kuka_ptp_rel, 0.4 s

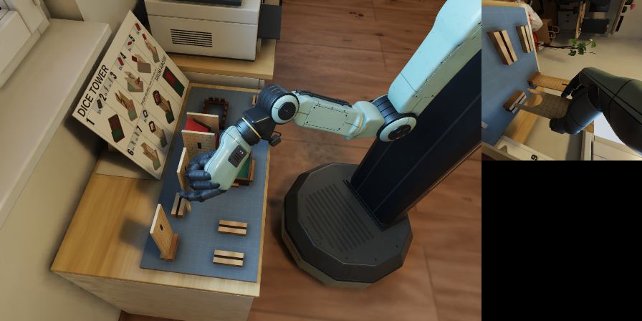R joints 13 2 115 23 -58 -91, 663 -77 896, 69 -45 -56, 55 84 0, 38, tips 20 17 149, 19 94 150, 8 54 76, -13 51 67. Torso joints 610. Base. Camera 735 295 1527, -26 -49 -83, -90 44 3

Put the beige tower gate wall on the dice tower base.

PTP_REL {A1 -0.27, A2 -8.85, A3 9.12, A4 -0.33, A5 -0.18, A6 0.40}
GRIP(22.7)
